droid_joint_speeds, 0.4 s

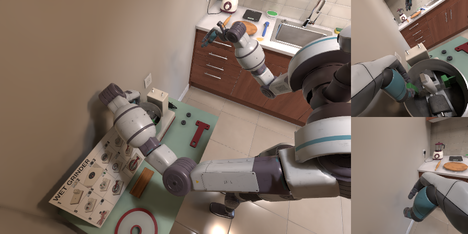R joints 9 35 28 129 13 -92 84, 547 -587 370, 64 10 -77, 17 -99 1, 17, tips 21 32 153, 23 84 155, 8 55 93. L joints 62 12 -35 68 67 -87 -55, 778 -16 226, 0 0 -100, -4 100 0, 5, tips 21 -38 153, 24 -73 155, 9 -56 79. Torso joints 552. Base. Camera 384 512 1030, 16 -56 -81, -94 -34 4

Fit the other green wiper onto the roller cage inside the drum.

[0.00, 0.00, 0.00, 0.00, 0.00, 0.00, 0.00, 0.86, 0.000, 0.000, 0.000, 0.000, 0.000, 0.000, 0.000, 0.000, 0.000, 0.00, 0.00, 0.00, -0.01, 0.00, 0.01, -0.01, 1.00, 0.000, 0.000, 0.000, 0.000, 0.000, 0.000, 0.000, 0.000, 0.000, 0.000, 0.000, 0.000, 0.000]
